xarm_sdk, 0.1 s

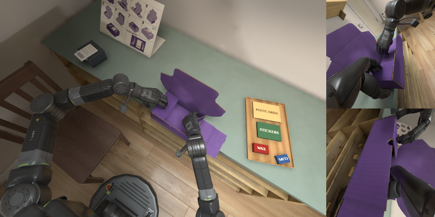R 652 -90 826, 62 -25 -75, 41 91 3, 0, tips 14 42 123, 22 55 125, 3 53 124, -12 66 121, -31 79 111. L 600 113 876, 15 -22 -96, -42 87 -27, 66, tips 15 -6 125, 21 -87 126, 4 -87 125, -12 -88 122, -27 -90 109. Base. Camera 319 -62 1602, 37 18 -91, 54 -84 5
right.set_servo_cartesian([651.7, -89.5, 826.0, 177.7, 41.6, 154.4])
right.set_gripper_position(0)
right.move_thumb(13.6, 41.5, 122.9)
right.move_index(21.5, 55.3, 125.1)
right.move_middle(3.2, 52.7, 123.9)
right.move_ring(-12.3, 65.5, 121.4)
right.move_little(-30.7, 79.0, 111.2)
left.set_servo_cartesian([599.8, 113.2, 876.3, -164.5, 2.1, -153.4])
left.set_gripper_position(584)
left.move_thumb(15.3, -5.9, 124.8)
left.move_index(21.3, -86.8, 125.9)
left.move_middle(4.1, -86.8, 125.4)
left.move_ring(-12.3, -87.9, 121.6)
left.move_little(-27.4, -90.0, 108.9)
base.move(0.0, 0.0, 0.0)

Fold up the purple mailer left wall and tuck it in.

right.set_servo_cartesian([650.3, -88.4, 816.6, 178.1, 40.8, 154.8])
right.move_thumb(19.5, 60.9, 113.9)
right.move_index(21.0, 49.2, 122.9)
right.move_middle(4.7, 41.4, 117.3)
right.move_ring(-12.2, 65.3, 121.3)
right.move_little(-30.6, 78.8, 111.4)
left.set_servo_cartesian([608.7, 113.2, 872.2, -162.7, 0.7, -163.4])
left.set_gripper_position(582)
left.move_thumb(15.0, -6.8, 124.6)
left.move_index(21.4, -86.6, 126.1)
left.move_middle(4.1, -87.5, 125.2)
left.move_ring(-12.3, -88.2, 121.6)
base.move(-0.1, 0.0, 0.0)
